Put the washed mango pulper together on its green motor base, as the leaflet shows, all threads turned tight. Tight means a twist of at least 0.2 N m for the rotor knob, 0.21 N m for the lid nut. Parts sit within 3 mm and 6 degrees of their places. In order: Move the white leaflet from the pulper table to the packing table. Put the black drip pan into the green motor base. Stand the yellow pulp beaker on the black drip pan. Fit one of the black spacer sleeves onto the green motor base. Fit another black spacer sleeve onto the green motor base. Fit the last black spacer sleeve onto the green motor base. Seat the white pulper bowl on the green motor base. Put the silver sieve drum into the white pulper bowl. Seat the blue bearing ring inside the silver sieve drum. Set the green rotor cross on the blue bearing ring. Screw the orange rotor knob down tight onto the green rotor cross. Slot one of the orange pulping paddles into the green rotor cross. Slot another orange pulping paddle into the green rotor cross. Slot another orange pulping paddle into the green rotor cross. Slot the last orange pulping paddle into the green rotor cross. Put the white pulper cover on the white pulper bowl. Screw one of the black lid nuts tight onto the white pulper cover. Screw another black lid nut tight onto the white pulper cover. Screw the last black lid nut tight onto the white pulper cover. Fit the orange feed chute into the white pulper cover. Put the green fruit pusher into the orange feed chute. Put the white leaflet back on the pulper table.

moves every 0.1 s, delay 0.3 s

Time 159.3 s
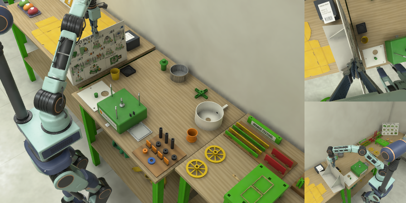C546 R418783670500600501565500424002e412711582

R500502500500500500540
R500501500500500500540
R500500500500500500540
hold
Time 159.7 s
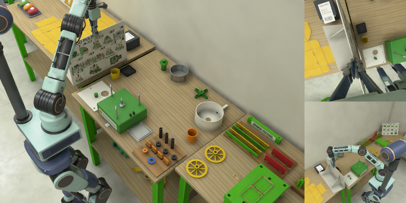C546 R417784670500600500565500424008e412712583

hold
R499500501
R496501507502500501500
R491503513504500503500
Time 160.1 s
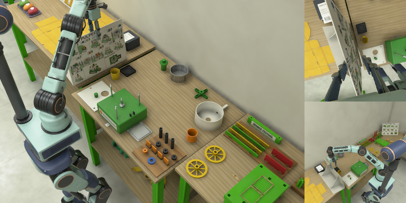C546 R417784670500600500565500424060e412712583

R488505518505500505500
R486506520505500506500
R485507520506500505500
R485508519506500505500
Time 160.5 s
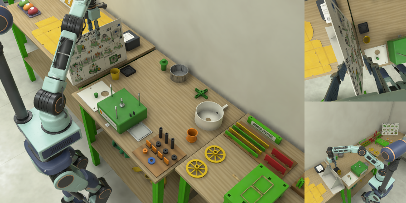C546 R415784673498600503565503424059e412713584

R485508518506500505500
R485509519506500505500
R485510518507500505500
R485511517507500505500
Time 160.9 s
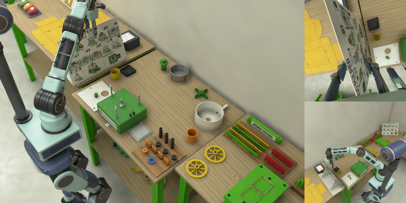C546 R409787682490599511564515425059e412716586

R486512516506500505500
R486512517505500504500
R487506516504500503500
R489499514503500502500
